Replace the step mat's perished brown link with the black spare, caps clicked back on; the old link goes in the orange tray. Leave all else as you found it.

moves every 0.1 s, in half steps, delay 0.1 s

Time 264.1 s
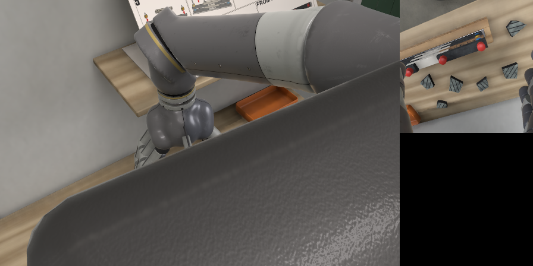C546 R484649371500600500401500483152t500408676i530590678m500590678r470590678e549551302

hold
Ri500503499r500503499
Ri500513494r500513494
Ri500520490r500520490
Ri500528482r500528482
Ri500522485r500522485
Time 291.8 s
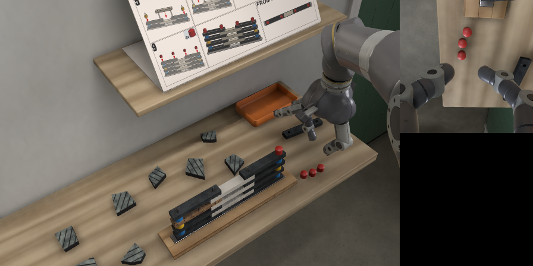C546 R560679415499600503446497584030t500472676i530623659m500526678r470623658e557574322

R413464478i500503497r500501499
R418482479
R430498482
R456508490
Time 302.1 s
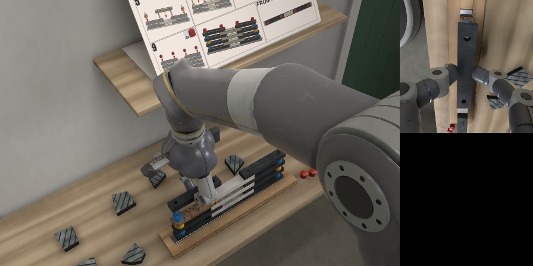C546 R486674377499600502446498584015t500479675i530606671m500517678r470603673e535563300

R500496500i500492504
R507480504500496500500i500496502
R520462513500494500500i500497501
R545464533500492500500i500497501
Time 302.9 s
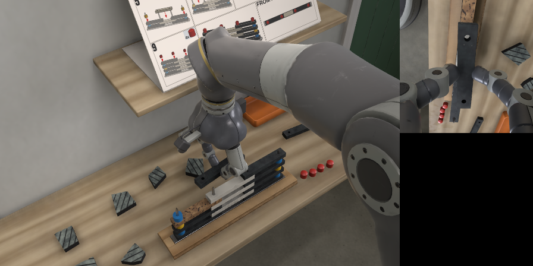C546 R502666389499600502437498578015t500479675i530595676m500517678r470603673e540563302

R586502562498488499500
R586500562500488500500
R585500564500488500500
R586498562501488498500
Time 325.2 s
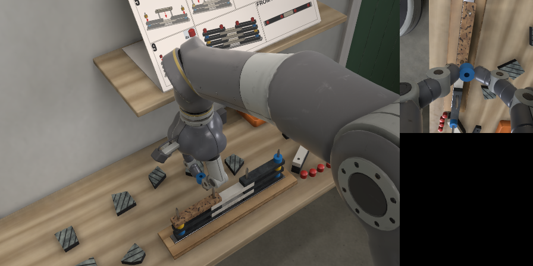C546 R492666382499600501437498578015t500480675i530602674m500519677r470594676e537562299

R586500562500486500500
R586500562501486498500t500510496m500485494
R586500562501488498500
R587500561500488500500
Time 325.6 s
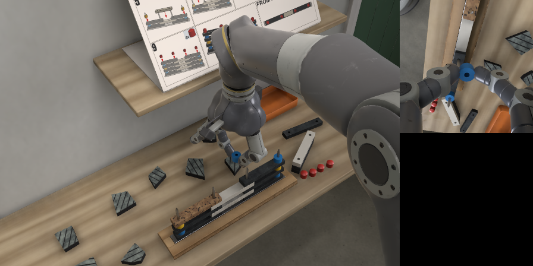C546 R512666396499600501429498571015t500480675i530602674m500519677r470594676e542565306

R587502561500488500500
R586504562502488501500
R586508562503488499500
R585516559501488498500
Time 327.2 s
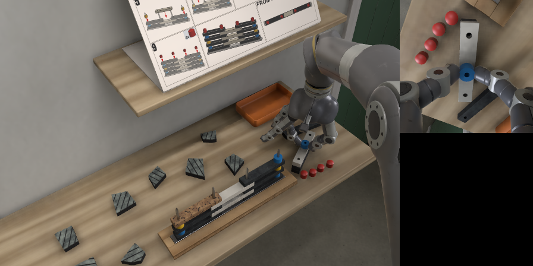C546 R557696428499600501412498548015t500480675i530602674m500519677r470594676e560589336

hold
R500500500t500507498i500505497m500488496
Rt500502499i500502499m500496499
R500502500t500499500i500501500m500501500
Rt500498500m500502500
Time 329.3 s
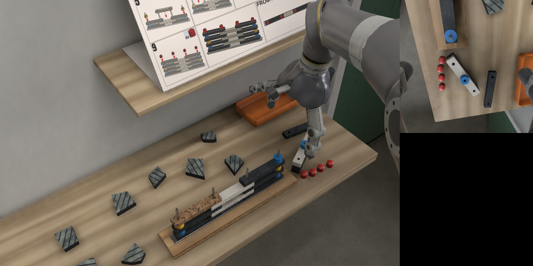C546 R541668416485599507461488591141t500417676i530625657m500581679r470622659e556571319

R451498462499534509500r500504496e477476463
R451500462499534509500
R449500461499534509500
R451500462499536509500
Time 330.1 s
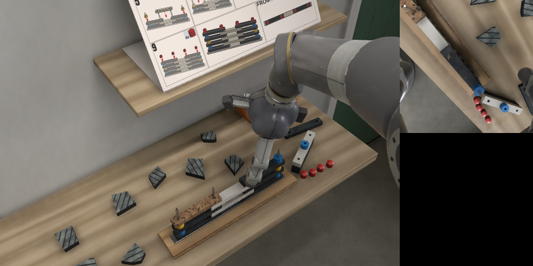C546 R518668400478596517516487598141t500417676i530625657m500581679r470622659e548561301

R451500462499534509500
R449500461500534507500
R449498461500534507500
R451500462499534509500
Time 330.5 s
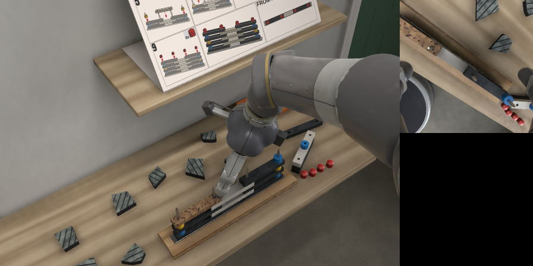C546 R507668391477595522543489590141t500417676i530625657m500581679r470622659e546558292

R451500462499534509500
R449500461499536509500
R449500461500536507500
R451502462502534508500
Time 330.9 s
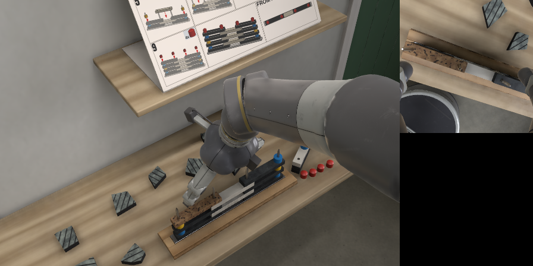C546 R496668383478594528567493574141t500417676i530625657m500581679r470622659e544555285

R454516464501534510500
R463532473499532509500
R478552486499522504500
R493562496
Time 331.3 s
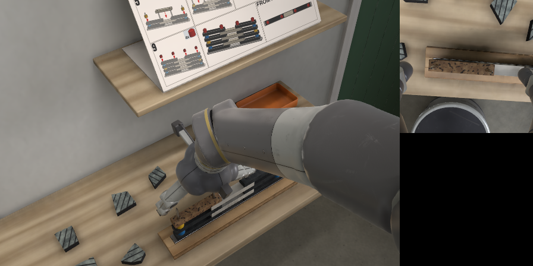C546 R487673376480592533583498556141t500417676i530625657m500581679r470622659e541555281

R499552497
R501532498
R501514498
hold
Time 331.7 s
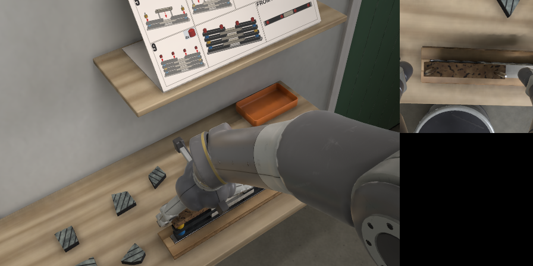C546 R486683376481592534584498554141t500417676i530625657m500581679r470622659e537557285

hold
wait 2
R502516501t500504500m500497500r500502498
R502530501t500505500
R502528501m500496500
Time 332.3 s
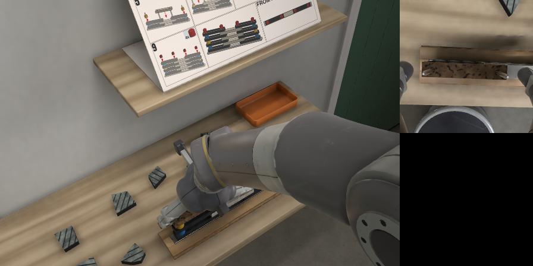C546 R487686376481592534584498554138t500419676i530625657m500579679r470622660e536558286

R502518501t500503500m500497500r500503497
R501510498m500497500
Rt500502500m500497500
Rt500502500m500496500
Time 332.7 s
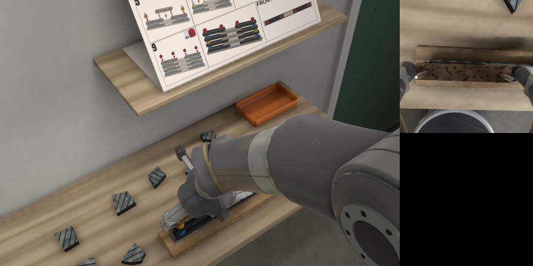C546 R487689376481592534584498554131t500422676i530625657m500577678r470621661e534559288

R500500500t500503500
R500500500499502502500t500503500m500495500
R500498500t500498500m500495500
R500490500m500495500
R500476500m500494500
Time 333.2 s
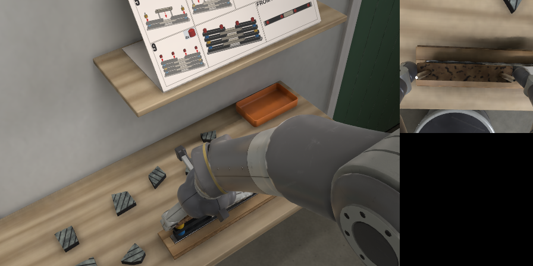C546 R487689376481592534584498554126t500424676i530625657m500574678r470620661e534559288

R500456500m500495500
R500440500m500494500
R500442500m500494500
R500458500m500494500
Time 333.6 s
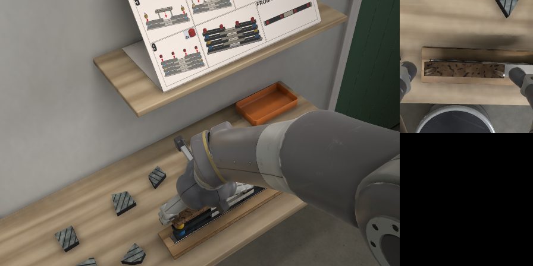C546 R487680376480592534584498554122t500422676i530625657m500567678r470620661e538556283

R499478502m500494500
Rm500494500
R500500500m500494500
Rm500494500
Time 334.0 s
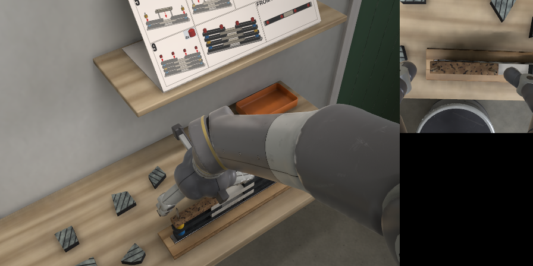C546 R486674376480592534584498554115t500422676i530625657m500560678r470620661e540555281

Rm500494500
Rm500494500
Rm500495500
Rm500495500
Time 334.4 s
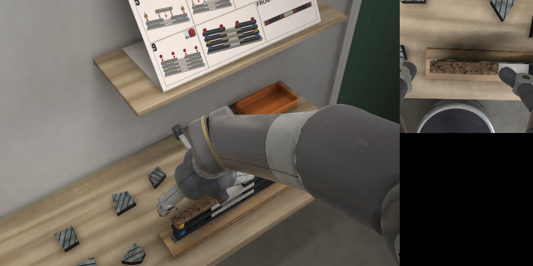C546 R487674376480592534584498554108t500422676i530625657m500553678r470620661e540555281

Rm500495500
Rm500495500
Rm500495500
Rm500495500
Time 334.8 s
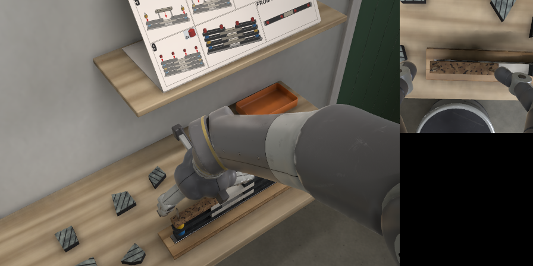C546 R487674376480592534584498554102t500422676i530625657m500547678r470620661e540555281

Rm500495500
Rm500495500
Rm500495500
Rm500495500
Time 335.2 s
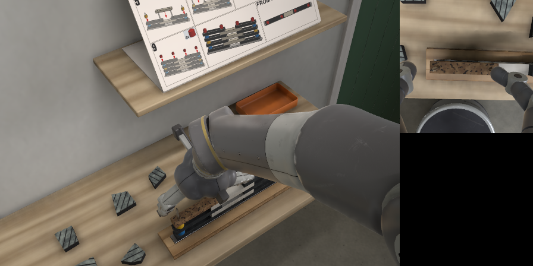C546 R487674376480592534584498554097t500422676i530625657m500542678r470620661e540555281

Rm500495500
Rm500495500
Rm500495500
Rm500495500
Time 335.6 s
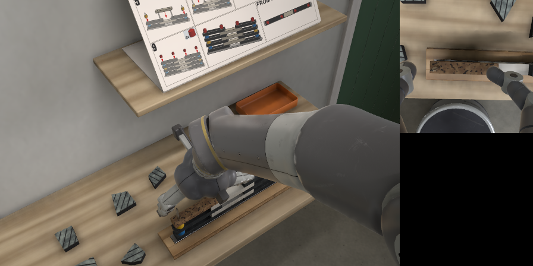C546 R487674376480592534584498554092t500421676i530625657m500536678r470620661e540555281

Rm500495500
Rm500496500
Rm500496500
Rm500496500
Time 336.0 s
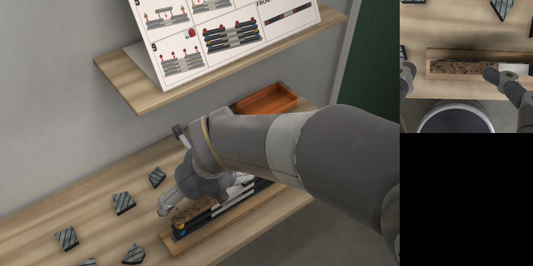C546 R487674376480592534584498554086t500422676i530625657m500531678r470620661e540555281

Rm500496500
Rm500496500
Rm500496500
Rm500496500
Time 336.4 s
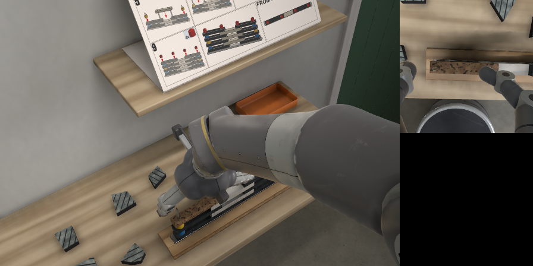C546 R487674376480592534584498554081t500422676i530625657m500526678r470620661e540555281

Rm500496500
Rm500496500
Rm500496500
Rm500496500
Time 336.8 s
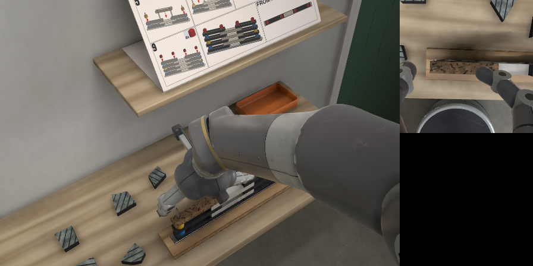C546 R487674376480592534584498554077t500422676i530625657m500522678r470620661e540555281

Rm500496500
Rm500496500
Rm500496500
Rm500496500
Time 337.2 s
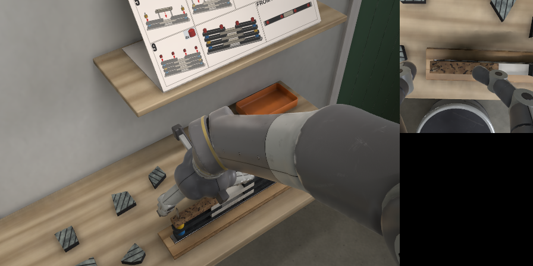C546 R487674376480592534584498554072t500422676i530625657m500517678r470620661e540555281

Rm500496500
Rm500496500
Rm500496500
Rm500496500
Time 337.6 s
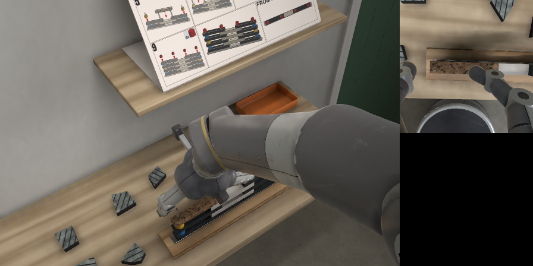C546 R487674376480592534584498554068t500422676i530625657m500513678r470620661e540555281

Rm500495500
Rt500513500i500499501m500498499
Rt500519500i500496504m500492496r500502498
Rt500515499i500501500m500499500r500504496
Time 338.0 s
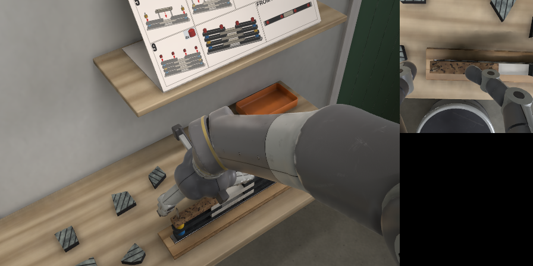C546 R487674376480592534584498554061t500423676i530625657m500508678r470620661e540555281

Rt500511499i500501499
Rt500508499
Rt500507500
Rt500506500
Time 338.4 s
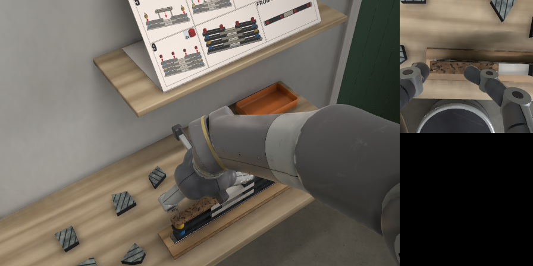C546 R487674376480592534584498554043t500440676i530623659m500507678r470620661e540555281

Rt500506500
Rt500506500
Rt500505500
Rt500505500
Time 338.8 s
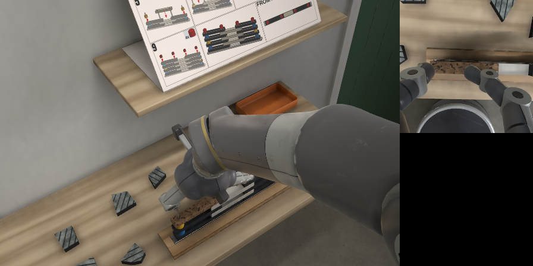C546 R487674376480592534584498554036t500447676i530622659m500507678r470620661e540555281

Rt500505500
Rt500505500
Rt500505500
Rt500505500
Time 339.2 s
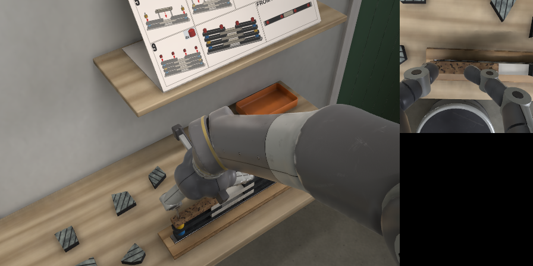C546 R487674376480592534584498554031t500452676i530622659m500507678r470620661e540555281

Rt500505500
Rt500505500
Rt500513500i500504497m500515501r500503497
R498498499t500504500m500530500
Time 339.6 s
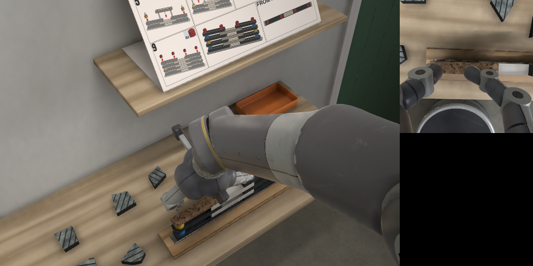C546 R487674376480592534584498554026t500457676i530622659m500507678r470620661e540555281

Rt500493500i500502498m500536500r500503497
Rt500481500m500535500r500506494
Rt500474500m500531500
Rt500472500m500529500
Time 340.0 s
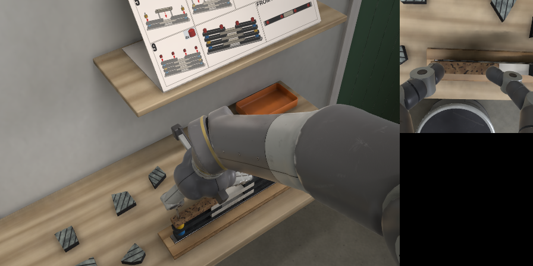C546 R486674376480592534584498554062t500456676i530625657m500541678r470618663e540555281

Rt500470500m500528500
Rt500480500m500521499
Rt500486500
Rt500491499
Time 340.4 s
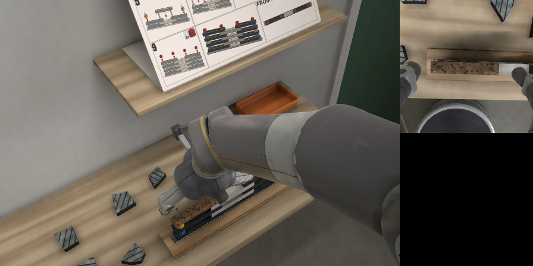C546 R486674376480592534584498554128t500424677i530625657m500576679r470619662e540555281

hold
Rt500497499
Rt500500499
R500514500
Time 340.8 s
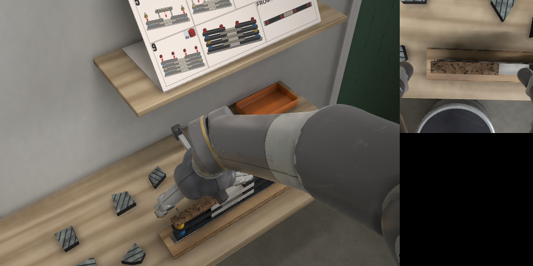C546 R486674376480592534584498554140t500417676i530625657m500580678r470619662e540555281

R500534500
R499548502
R500552500
R503548499
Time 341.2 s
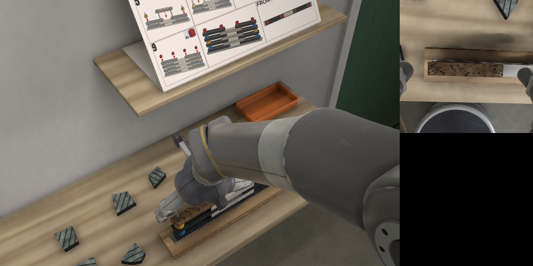C546 R486681376480592534584498554139t500418675i530625657m500580678r470619662e537557284

R501540498
R500522500
hold
hold
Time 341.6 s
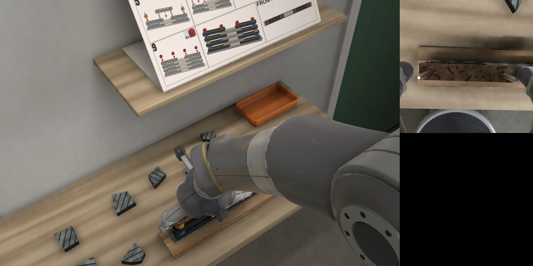C546 R486689376481592534584498554139t500418675i530625657m500580678r470619662e534559288

R500500500
Rt500504500m500496500
Rt500506500m500495500
Rm500494500
Rm500494500
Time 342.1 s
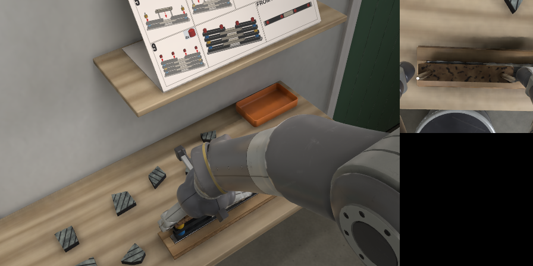C546 R486689376480592534584498554133t500421675i530625657m500578678r470619662e534559288

Rt500502500m500494500
Rm500494500
Rt500503500m500494500
Rt500503500m500493500
Rt500500501m500498501
Rt500504502i500498502m500491502r500505496
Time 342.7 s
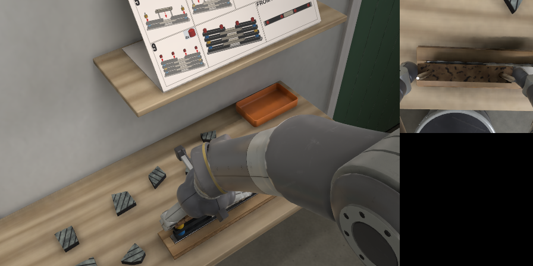C546 R486689376481592534584498554122t500425675i530625657m500571677r470619662e534559288

Rt500509502i500493506m500484502r500501499
Rt500513502m500478502r500496503
Ri500492506r500492506
Rt500512501i500492506m500478501r500493505
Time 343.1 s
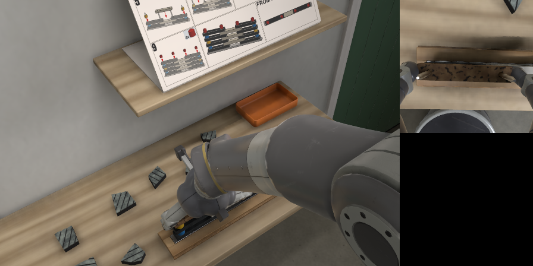C546 R486689376481592534584498554120t500426676i530620661m500569678r470617663e534559288

Ri500492506r500497502
R498492499i500492505r500499500
R500480500i500492505
R500456500i500492505
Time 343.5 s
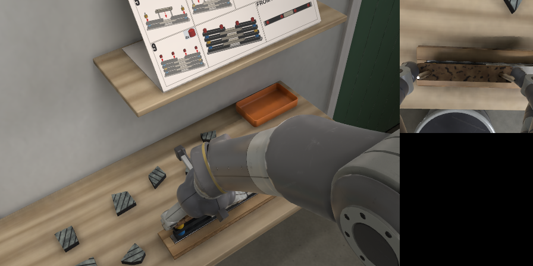C546 R486688376481592534584498554119t500426676i530611668m500569678r470606672e534559287

R501440498i500492505r500504497
R500442500i500492504
R500456500
R500476500
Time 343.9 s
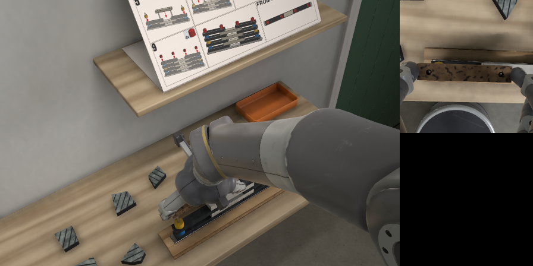C546 R486677376480592534584498554119t500426676i530601674m500569678r470602674e539556282

Ri500496502
R497498501
hold
hold
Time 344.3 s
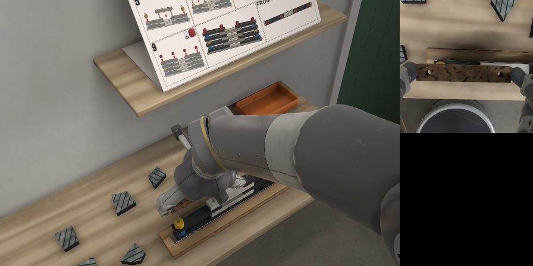C546 R486674376480592534584498554119t500425676i530596676m500568678r470602674e540555281

hold
R507480504503496502500
R516460513508494503500
R538456533511490505500
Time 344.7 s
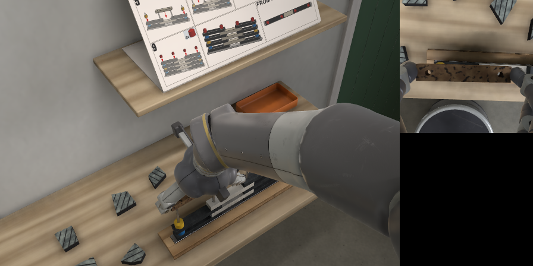C546 R487671377479591535583498555119t500425676i530595677m500568678r470602674e541555280

R557468552513486506500
R565484561514486507500
R567496562516488508500
R564500562514488507500
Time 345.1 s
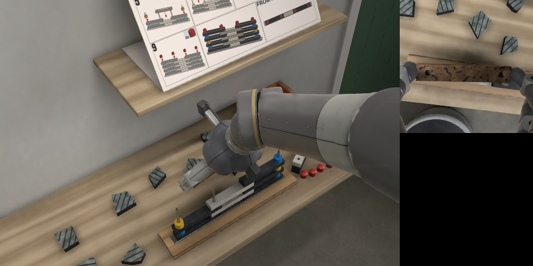C546 R499665388471586542578496563119t500425676i530595677m500568678r470602674e548554280

R564502567516488506500
R561502567517488507500
R561500567516486508500
R563504571514488507500
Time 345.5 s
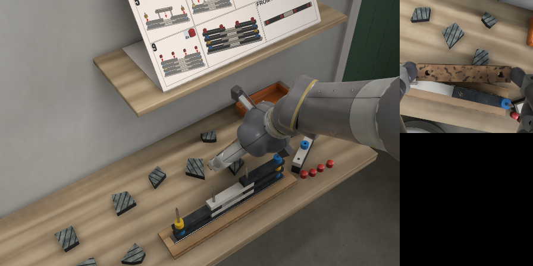C546 R512665403462579548572492569119t500425676i530595677m500568678r470602674e552555288

R561510577509492504500
R556522578505496503500
R551538578
R546550574
